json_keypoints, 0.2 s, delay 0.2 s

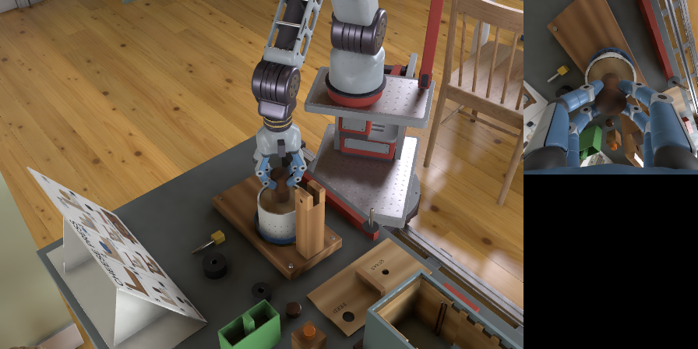R 801 -73 192, 0 0 -100, -42 91 0, 20, tips 20 -17 145, 18 18 145, -18 19 145, -18 -18 145. Base. Camera 1705 223 1087, -69 -26 -68, -30 95 -5
{"arm": {"points": [800.9, -72.9, 311.9, 809.6, -90.9, 192.0, 793.0, -55.0, 191.9], "thumb": [19.6, -17.1, 144.7], "index": [18.4, 18.5, 145.3], "middle": [-18.4, 18.5, 145.3], "ring": [-18.4, -18.5, 145.3]}, "base": [0.0, 0.0, 0.000]}

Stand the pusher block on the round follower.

{"arm": {"points": [800.7, -72.8, 301.1, 806.4, -84.3, 181.2, 795.9, -61.6, 181.1], "thumb": [17.9, 3.4, 134.7], "index": [19.9, -13.5, 127.8], "middle": [-16.9, -13.5, 127.8], "ring": [-16.9, 13.5, 127.8]}, "base": [0.0, 0.1, 0.000]}
